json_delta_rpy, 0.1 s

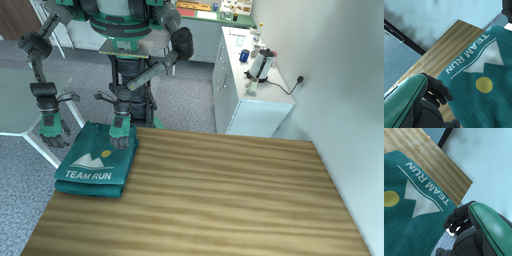R 593 -125 170, -14 -3 -99, 98 14 -14, 35, tips 15 22 125, 21 72 126, 4 72 125, -13 73 122, -28 75 110. L 579 104 170, -11 2 -99, -98 15 12, 34, tips 15 -23 124, 21 -72 125, 4 -72 125, -12 -72 122, -28 -74 109. Base. Camera 1034 363 829, -64 7 -76, -2 99 10

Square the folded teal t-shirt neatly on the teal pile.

{"right": {"position": {"x": -0.1, "y": 0.6, "z": -0.2}}, "left": {"position": {"x": 0.8, "y": 0.4, "z": 0.0}, "rotation": {"roll": 0.0, "pitch": 0.3, "yaw": 0.1}}}
